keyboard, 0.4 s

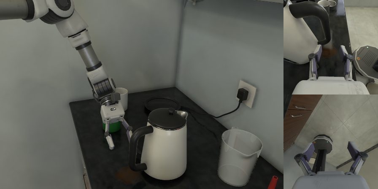R -127 350 -223, 0 100 0, -39 0 -92, 96. L -52 486 631, 33 54 -77, -92 3 -38, 54. Camera 594, 1 44 90, 100 -3 0

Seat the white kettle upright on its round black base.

L> d7 f4 w1 k1 q6 j1
